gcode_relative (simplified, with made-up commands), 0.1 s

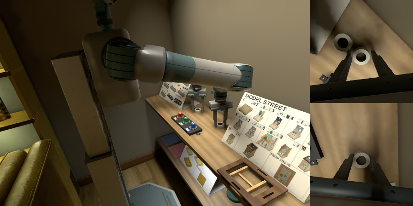R 612 14 22, 0 0 -100, 97 -26 0, 48. L 597 263 23, 0 0 -100, 80 -61 0, 61. Base. Camera 21 -786 652, 21 89 -41, 95 -29 -14

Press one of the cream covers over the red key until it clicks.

T1 G91 G1 X0.0 Y0.0 Z0.0 A0.0 B0.0 C0.0 S36.7
